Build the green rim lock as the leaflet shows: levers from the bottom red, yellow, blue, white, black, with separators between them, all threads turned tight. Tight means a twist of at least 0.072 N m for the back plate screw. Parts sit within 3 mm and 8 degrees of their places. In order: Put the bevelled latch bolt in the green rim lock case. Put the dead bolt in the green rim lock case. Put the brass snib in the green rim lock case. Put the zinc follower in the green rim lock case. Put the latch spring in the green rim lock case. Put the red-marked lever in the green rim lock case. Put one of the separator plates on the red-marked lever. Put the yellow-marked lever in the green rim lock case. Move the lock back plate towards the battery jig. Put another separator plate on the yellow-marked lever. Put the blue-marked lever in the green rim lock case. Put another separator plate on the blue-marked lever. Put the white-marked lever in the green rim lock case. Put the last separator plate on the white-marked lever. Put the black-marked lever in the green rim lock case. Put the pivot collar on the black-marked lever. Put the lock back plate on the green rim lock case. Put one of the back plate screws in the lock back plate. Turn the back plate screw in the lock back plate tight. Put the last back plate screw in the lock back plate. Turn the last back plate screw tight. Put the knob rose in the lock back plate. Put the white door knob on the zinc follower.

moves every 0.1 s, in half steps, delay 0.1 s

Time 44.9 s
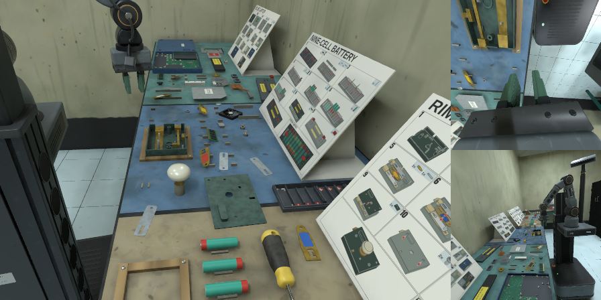C531 R443576451500600500410500457025e385470428

B433500499
B431500499
B429500499
B429500499
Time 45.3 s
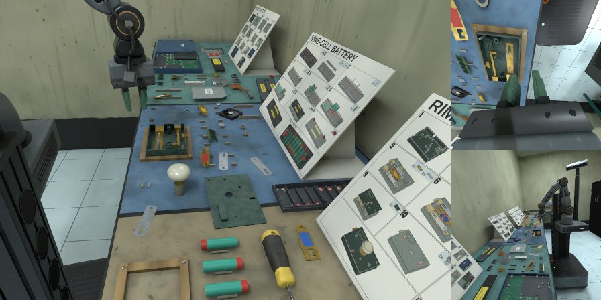C531 R452576421500600500410500457025e394470399

B429500499
B431500499
B432500499
B435500499
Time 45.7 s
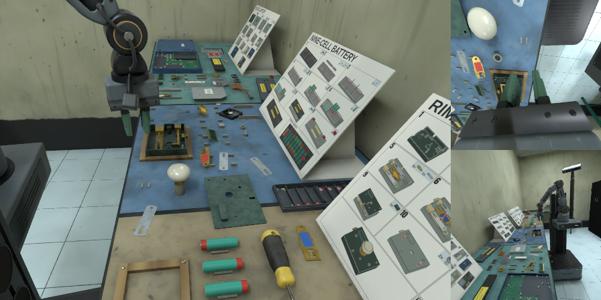C531 R460576391500600500409500457025e402470369

B436500499
B439500499
B444500499
B449500499
